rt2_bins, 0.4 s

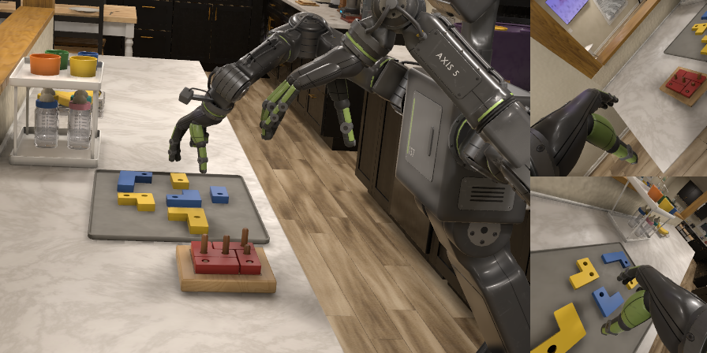R 516 -316 1032, 1 1 -100, 53 -85 -1, 89, tips 15 -5 125, 23 99 125, 6 99 125, -10 40 66, -22 39 59. L 403 347 1265, 0 -1 -100, -96 29 0, 96, tips 15 12 123, 21 -106 124, 4 -106 125, -13 -107 122, -28 -104 102. Base. Camera 687 1575 1555, -17 -95 -28, -98 15 9

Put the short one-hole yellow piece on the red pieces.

0 130 40 125 128 128 63 18 128 128 128 128 128 128 128 128 128 128 128 128 128 128 128 128 127 128 128 128 128 0 128 128 128 128 128 128 128 128 128 128 128 128 128 128 128 128 128 128
